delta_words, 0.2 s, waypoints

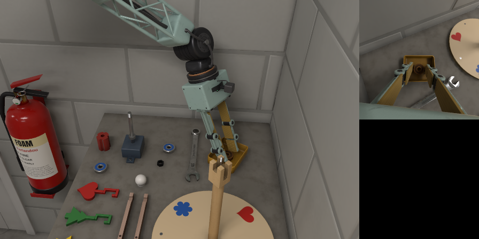R 146 721 765, 32 91 -28, -65 0 -76, 46. Base. Camera 756, 0 62 78, 100 0 0

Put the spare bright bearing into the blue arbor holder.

R left 2 up 29 away 1 tipaway 0 open 9 B500500500
